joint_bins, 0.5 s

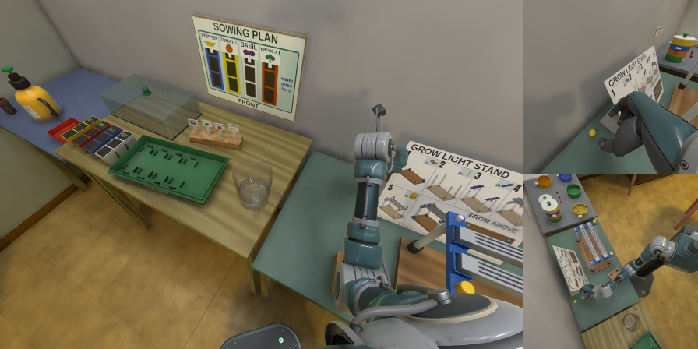R joints 15 13 26 104 -30 -86 89, 492 -516 209, 53 -21 -82, -38 -93 0, 28, tips 15 17 125, 15 76 126, 6 44 74, -10 40 66, -21 40 59. Torso joints 783. Base. Head -15 52. Camera 125 -24 737, 59 -16 -79, -26 -97 0

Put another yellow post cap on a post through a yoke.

142 128 107 48 102 131 201 72 128 128 128 128 128 128 128 128 128 128 128 128 128 128 128 129 128 128 128 128 128
